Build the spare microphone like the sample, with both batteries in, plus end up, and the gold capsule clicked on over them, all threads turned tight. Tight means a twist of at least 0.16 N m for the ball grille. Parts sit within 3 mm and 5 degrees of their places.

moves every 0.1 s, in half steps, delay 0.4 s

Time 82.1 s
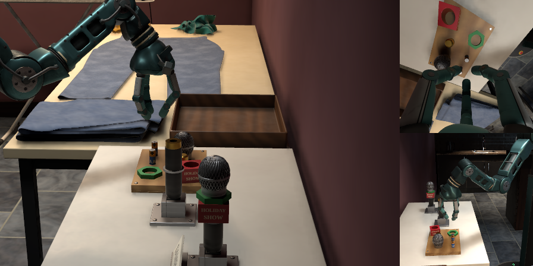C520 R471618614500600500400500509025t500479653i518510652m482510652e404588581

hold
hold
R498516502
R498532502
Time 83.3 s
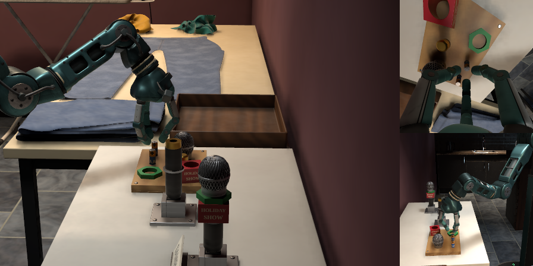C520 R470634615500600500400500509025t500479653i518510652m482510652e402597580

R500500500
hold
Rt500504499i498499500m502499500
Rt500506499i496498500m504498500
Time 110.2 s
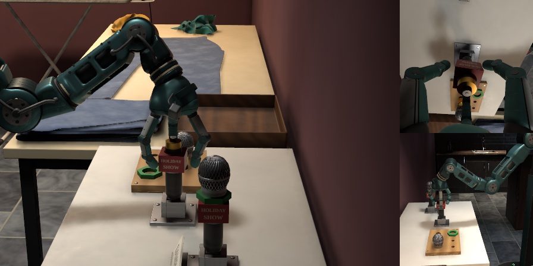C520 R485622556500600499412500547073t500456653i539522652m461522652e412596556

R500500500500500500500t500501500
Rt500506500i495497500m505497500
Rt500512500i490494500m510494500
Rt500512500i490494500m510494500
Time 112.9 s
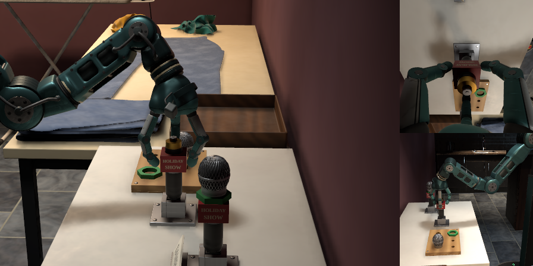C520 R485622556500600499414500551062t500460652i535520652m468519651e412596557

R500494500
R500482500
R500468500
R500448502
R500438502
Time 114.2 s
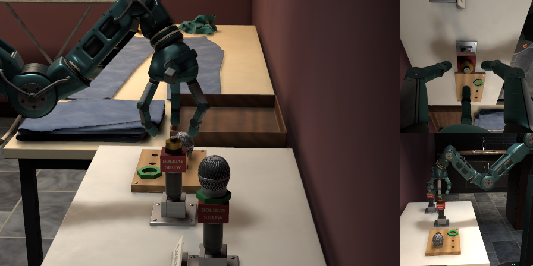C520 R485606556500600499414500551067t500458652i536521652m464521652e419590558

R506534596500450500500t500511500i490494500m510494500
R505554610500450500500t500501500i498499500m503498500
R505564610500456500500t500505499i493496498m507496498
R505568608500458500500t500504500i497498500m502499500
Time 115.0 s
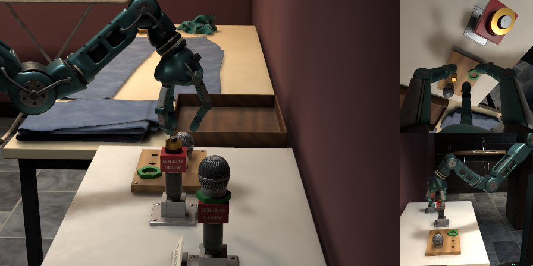C520 R486614582500600499400500509042t500470652i526515652m476514652e415591567

R502548540502486498500t500501500i499500500m501499500
R502526518502494500500i501501501m498501501
hold
hold
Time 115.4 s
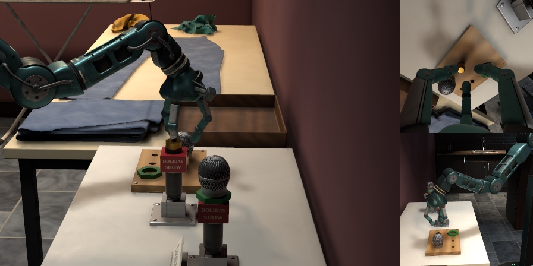C520 R487631605499600499402499478036t500473652i523513652m478513652e413590574

hold
hold
R500516500
R502530498
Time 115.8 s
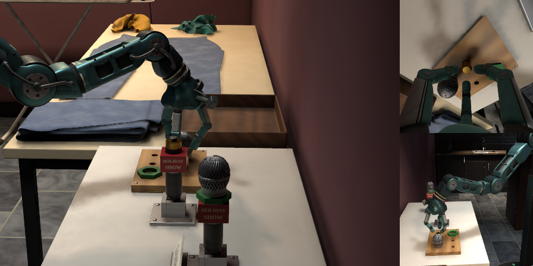C520 R488636609499600499403499474035t500474652i522513652m478513652e413590576

R502538498
R500534500
R498522500
hold
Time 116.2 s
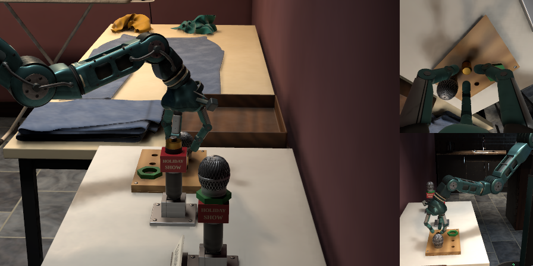C520 R488638609499600500403499474035t500474652i523513652m478513652e413590576

hold
hold
Rt500504500i496498500m504497500
hold
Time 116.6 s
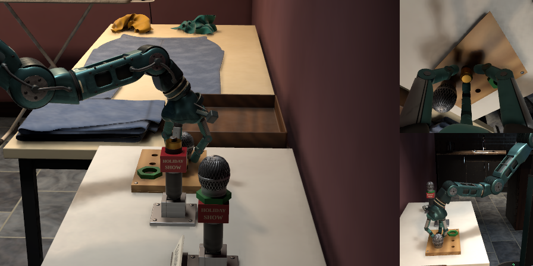C520 R488644609499600500403499474035t500474652i523513652m478513652e412591575

Rt500504500i496498500m505497500
Rt500504500i496498500m505497500
Rt500504500i496498500m505497500
Rt500504500i496498500m505497500
Rt500501500i499499500m502499499
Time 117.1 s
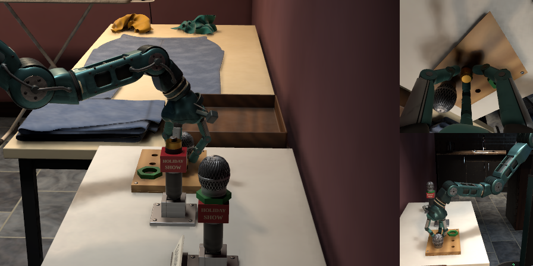C520 R488644609500600500403499474028t500478652i520511652m481511653e412591575

Rt500512494i484491491m517490490
Rt500524486i470483478m531482477
Rt500531479i462478467m538478466
R500488496t500530480i463479468
R499468486500504498500t500529481m537479467
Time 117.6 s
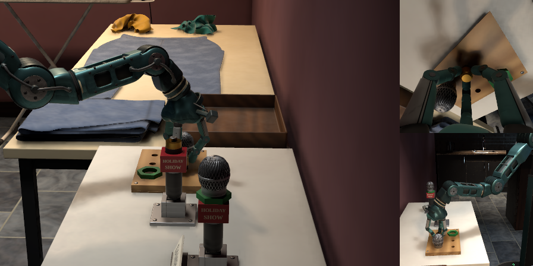C520 R488643609500600500403500474022t500481653i517510653m484509654e412591575

R498444462502510498500
R497428430500518500500
R497418408500522502500
R494416398500526502500
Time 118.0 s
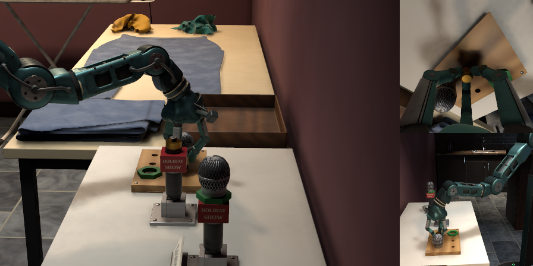C520 R488643608500600500403499474018t500483651i516509652m486508652e412591575

R493414396500526500500
R493414396498526500500
R495416396498528502500
R495422392498532502500
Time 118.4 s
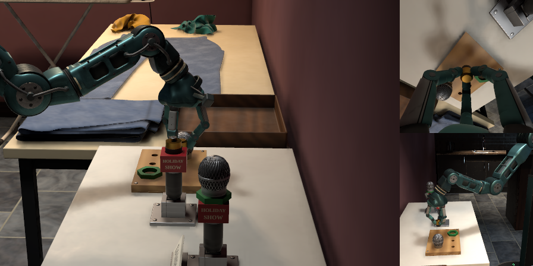C520 R487629595501600500401501485018t500483651i516509652m486508652e412593570

R494446402500534502500
R496478422500532502500
R497498452498524500500
R500502480498512500500
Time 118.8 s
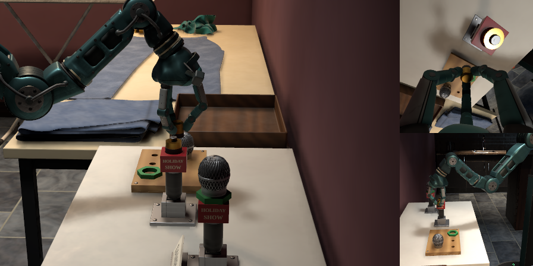C520 R486613576501600500400501502018t500483651i516509652m486508652e416592562

hold
hold
hold
hold
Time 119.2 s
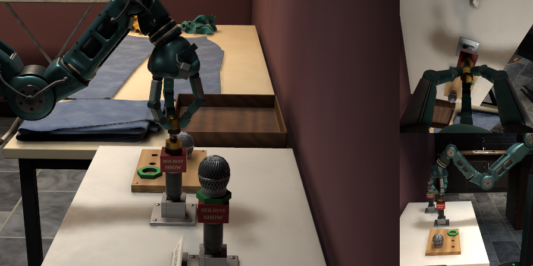C520 R485604556501600500404500527018t500483651i516509651m486508652e419590555

R502502500505500506500
R506506497512500515500
R509508493518500520500
R509508493520500522500
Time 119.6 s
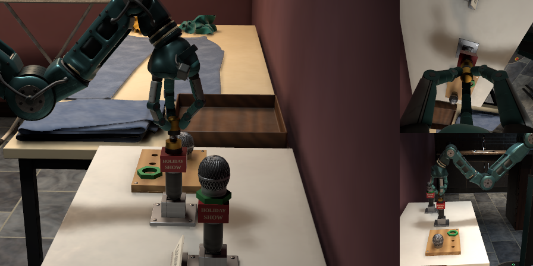C520 R485604556500600500404500529018t500483651i516509651m486508652e419590555

R505508493518500520500
R498504500511500511500
R493502507502500500500
R491500509489500487500
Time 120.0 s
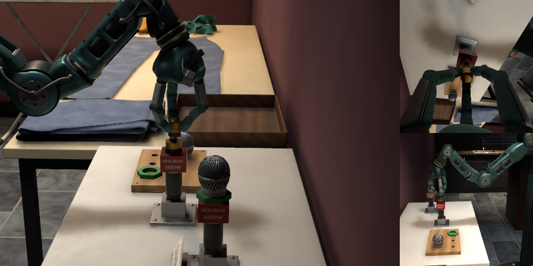C520 R486605556491599507405489528018t500483651i516509651m486508652e422587553

R493502509482500480500
R493502507479500476500
R494504503480500478500
R498506500489500487500
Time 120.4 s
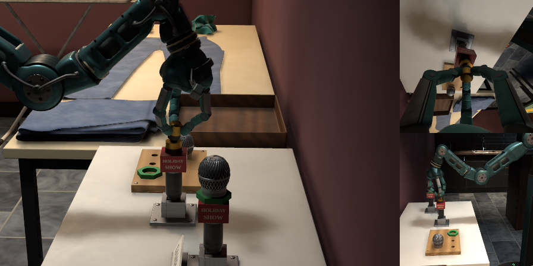C520 R486606556483597516406479527018t500483651i516509651m486508652e425584550

R502508500496500496500
R502510498t500525485i466481473m534482473
R500512500t500521489i471483479m529484479
R500516500t500524486i468482475m532483475
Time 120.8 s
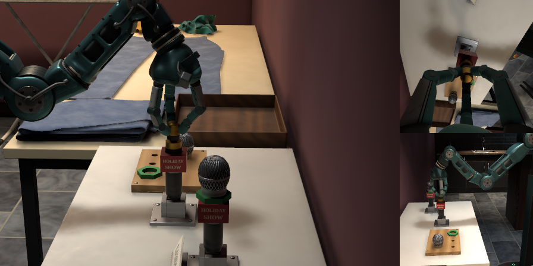C520 R485607556499600502404498529018t500483651i516509651m486508652e418591555

R500520500t500527483i465480471m535481470
R500526500t500529482i463479469m537480468
R500530500m537480468
R500534500t500529481
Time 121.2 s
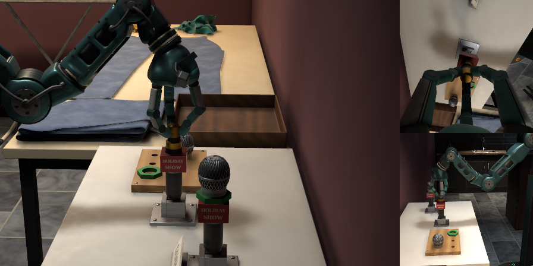C520 R485608556501600500404501529018t500483651i516509651m486508652e417592555

R500536500
R506504501500500500500
hold
hold
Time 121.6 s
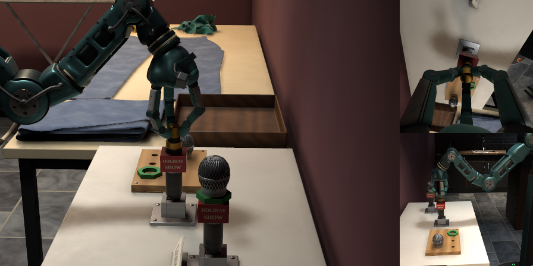C520 R485608556502600500404502529017t500483651i515509651m486508651e416592555

hold
hold
hold
hold
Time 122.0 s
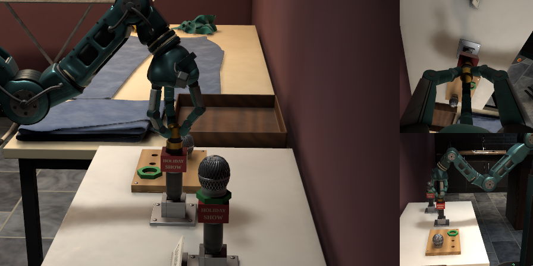C520 R486608556502600499404502529017t500483651i515509651m486508651e416592555

Rt500520489i474485483m526485482
R502504500t500505498i493496497m507496497
Rt500499500i500500501m500500501
R500502500t500499500i501500500m499500500
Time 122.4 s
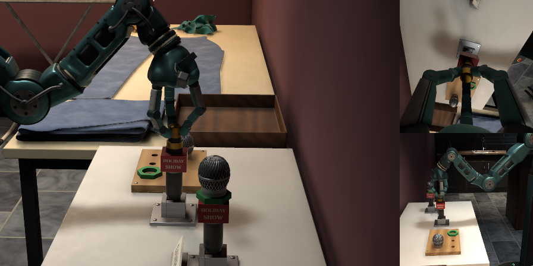C520 R485608556502600500404502529017t500483651i515509651m486508651e416592555

R500502500t500499499i501501499m499501499
R500500502t500498499i501501499m499501499
R495494515500504500500t500493500i506503500m492504500
R489490533500506500500t500486501i512507500m486508500
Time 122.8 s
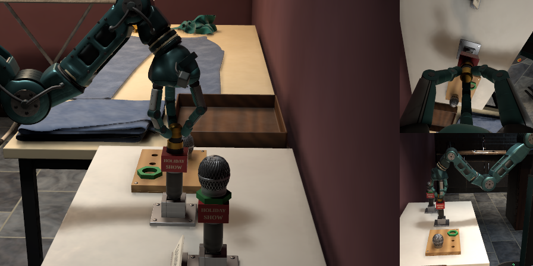C520 R486608556502600500404502529020t500481651i517510652m485509652e417592555

R478510561500510500500t500482502i515509501m484509501
R470538581500514500500t500485501i513508501m486508501
R467562590500514500500
R469572588500512500500
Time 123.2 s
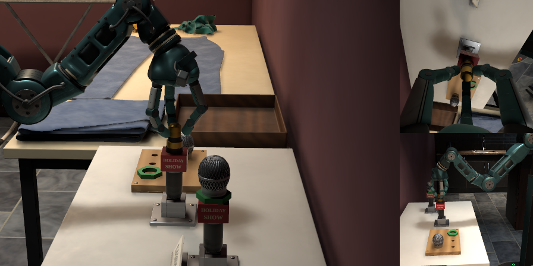C520 R485608557502600500405502530027t500478651i520511651m482510652e416592556

R469578586500510502500
R470580583500510500500
R472580579500510500500
R473578571500508500500
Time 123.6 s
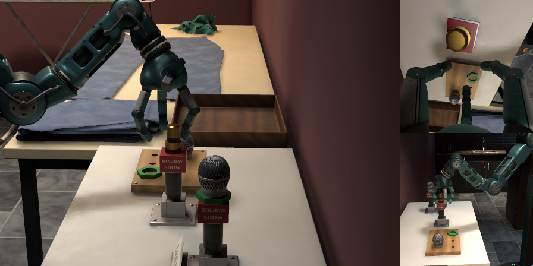C520 R479616575502600499408502539066t500458652i536521652m465520653e411596564

R481564550500506500500
R489548529
R495524513
R498508502502500500500
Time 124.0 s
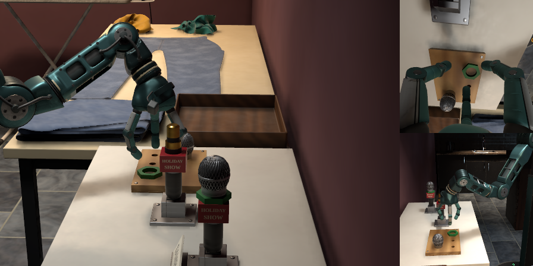C520 R473631591502600499411502545067t500458652i536521653m464521653e402600572

hold
hold
R498508500500500502500
R496516498502500504500
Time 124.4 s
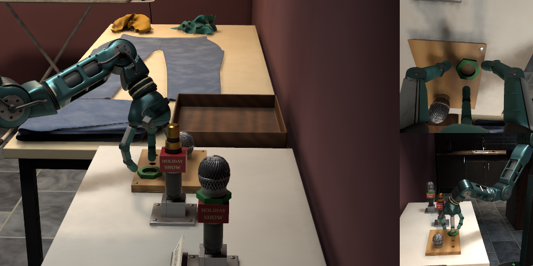C520 R470642599502600499412502547067t500458652i536521653m464521653e399601574

R496520498
R498518498
R498512500
hold
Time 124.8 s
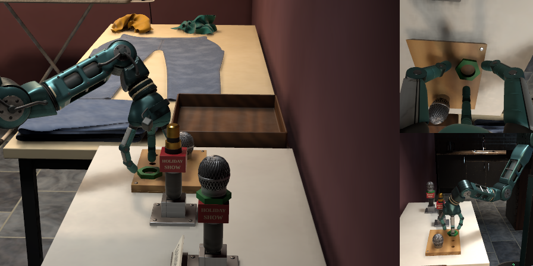C520 R470643599501600499412501547067t500458652i536521653m464521653e399601574

hold
Rt500506500i495497500m505497500
Rt500511500i490494500m510494500
Rt500503500i498499500m502499500
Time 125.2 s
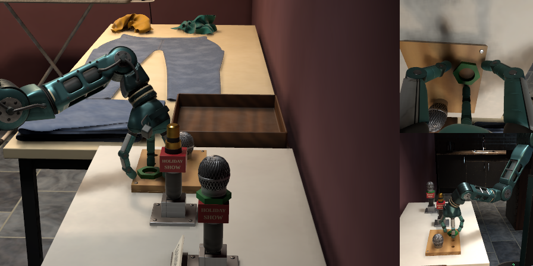C520 R470646598500600500412500548067t500458652i536521652m464521653e399602573

Rt500505499i493496498m507496498
Rt500509497i488493496m513493496
Rt500514496i482490494m518489494
Rt500513496
R500498500
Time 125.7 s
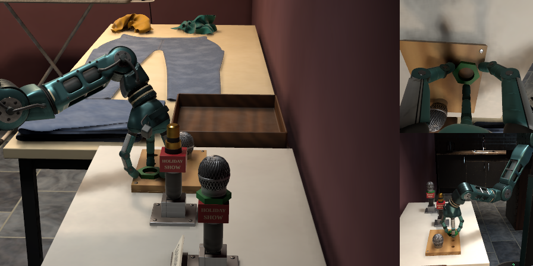C520 R469646598500600500412500547054t500465653i531518653m469518653e398602573

R502488500t500513496
R502470498
R503444492
R506418481
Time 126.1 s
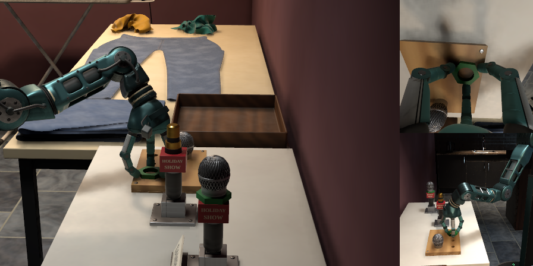C520 R469646598500600500412500547049t500466652i528516652m472516652e398602573

R513402467500498500500
R519400450500496500500
R523406435500494502500
R527410427500494502500
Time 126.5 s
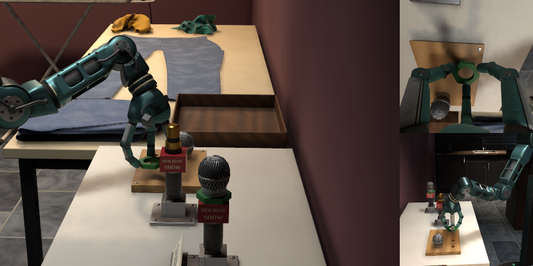C520 R470638597500600500412500547049t500466652i528516652m472516652e400601573

R528416423498494500500
R530420419498494500500
R531434414500494500500
R533454408500494500500
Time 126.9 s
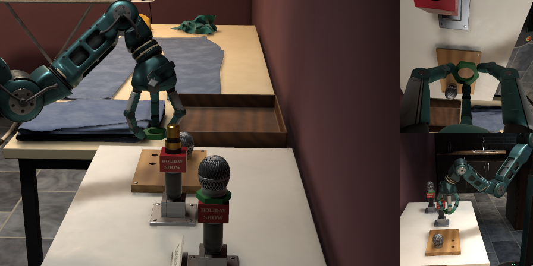C520 R474617586500600501411500545049t500466652i528516652m472516652e407597571

R530478417500494500500
R524498437500496500500
R512508465
R505504487i486490495m515490494
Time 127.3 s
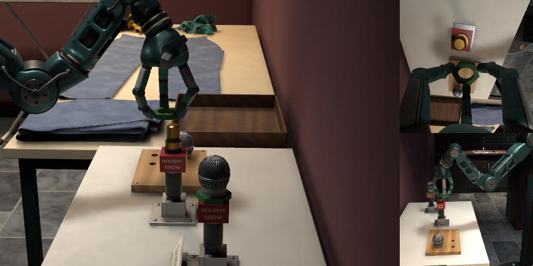C520 R481601568500600501409500540049t500466652i528516652m472516652e417590564

R500502498
Ri486490495m515490494
R500500500i486490495m515490494
R500500500500498500500i486490494m515490494
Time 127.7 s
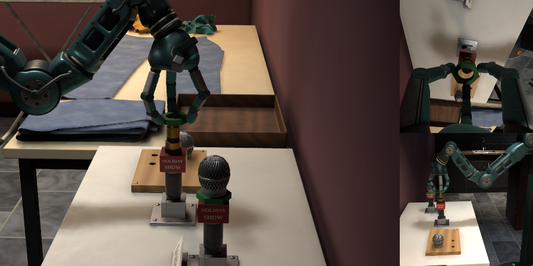C520 R485601556500600501408500538049t500466652i528516652m472516652e421588557

Ri486490494m515490494
Ri486490494m515490494
Ri486490495m515490494
R498510502496500500500i486490495m515490494
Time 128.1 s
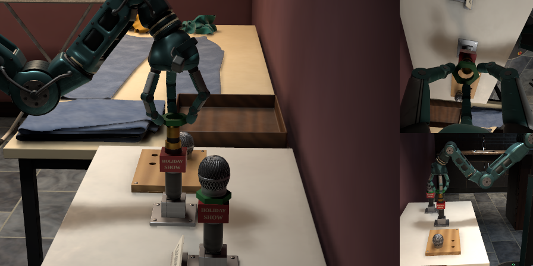C520 R485601556500600500408500538049t500466652i528516652m472516652e421588556

R496530502490502499500i486490495m515490494
R496546502488502499500i486490494m515489494
R496554504486500499500i486490494m515489494
R498546504488500497500i486490494m515489494
R500528504492500497500i486490495m515489494
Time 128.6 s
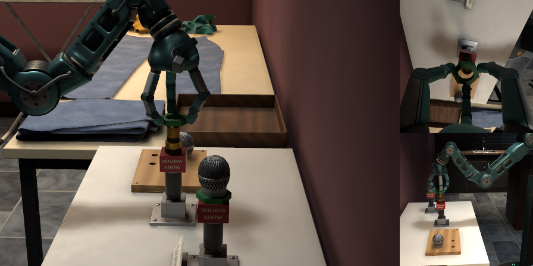C520 R485601556500600499407500537049t500466652i528516652m472516652e420588557

R500514500i486490495m515489494
R500506496i486489495m514489494
R501504494504500502500i486489494m514489494
R501506494514500503500i486489494m514489494
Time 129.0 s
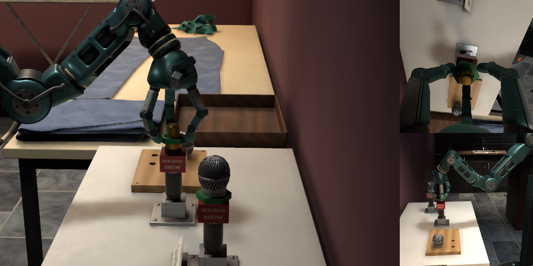C520 R484611557501599490408505538049t500466652i528516652m472516652e415594559

R500508496518500502500i486489494m514489494
R500510498514500503500i486489494m514489494
R500508502508500501500i486489494m514489494
R500502502504500500500i486489494m514489494
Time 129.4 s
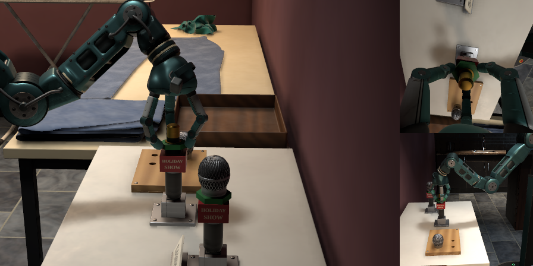C520 R484614556501599489408505538049t500466652i528516652m472516652e414594559

Ri486489494m514489494
Ri486489494m514489494
Ri486489494m514489494
R500502500t500507498i493494497m507494497
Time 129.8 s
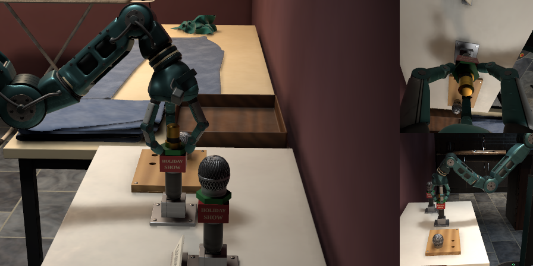C520 R484615556500600500408500538049t500466652i528516652m472516652e414595556

Rt500501500i499500500m501500500
Rt500499500i501500500m499500500
Rt500498500i501501500m499501500
R500498500t500498500i501501500m499501500
R500494500t500498500i502501500m498501500
